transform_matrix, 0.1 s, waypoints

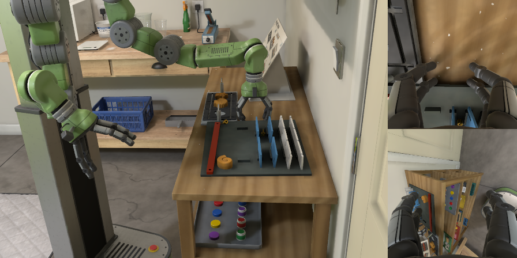R 335 -312 129, 56 22 -80, -73 -32 -60, 126, tips 18 -74 147, 18 74 147, -18 74 147, -18 -74 147. L 566 269 16, 0 1 -100, 95 31 0, 62, tips 19 39 146, 18 -39 146, -18 -39 146, -18 39 146. Base. Camera 947 -1101 640, -38 82 -42, 92 39 -6
right matrix: 0.388 -0.732 0.560 0.335 -0.922 -0.322 0.216 -0.312 0.023 -0.600 -0.799 0.129; gripper: 0.126; thumb: 0.018 -0.074 0.147; index: 0.018 0.074 0.147; middle: -0.018 0.074 0.147; ring: -0.018 -0.074 0.147
left matrix: -0.308 0.951 -0.001 0.566 0.951 0.308 0.005 0.269 0.005 0.001 -1.000 0.016; gripper: 0.062; thumb: 0.019 0.039 0.146; index: 0.018 -0.039 0.146; middle: -0.018 -0.039 0.146; ring: -0.018 0.039 0.146
base: 0.000 0.000 0.000

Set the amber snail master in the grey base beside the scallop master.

right matrix: 0.390 -0.731 0.560 0.334 -0.921 -0.325 0.216 -0.313 0.024 -0.600 -0.800 0.129
left matrix: -0.296 0.955 0.005 0.571 0.955 0.296 0.001 0.261 0.000 0.005 -1.000 0.016; gripper: 0.063; middle: -0.018 -0.039 0.147
